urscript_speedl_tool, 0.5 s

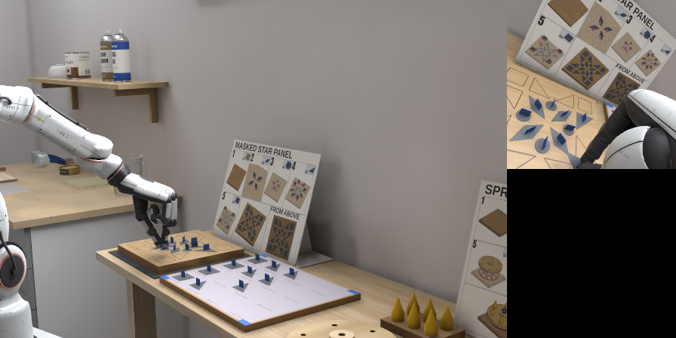R -256 488 1807, 11 99 2, 97 -11 23, 0, tips 22 57 176, 23 74 178, 9 64 89, -14 61 80, -31 59 73. Base. Camera 563, 0 17 99, 100 3 0

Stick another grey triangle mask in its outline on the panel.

speedl(in_tool([0.038, -0.010, 0.011, 0.00, 0.04, -0.39]), a=5)
rq_move(255)
set_thumb([0.000, 0.000, 0.000])
set_index([0.000, 0.000, 0.000])
set_middle([0.000, 0.000, 0.000])
set_ring([0.000, 0.000, 0.000])
set_little([0.000, 0.000, 0.000])
set_base([0.000, 0.000, 0.000])
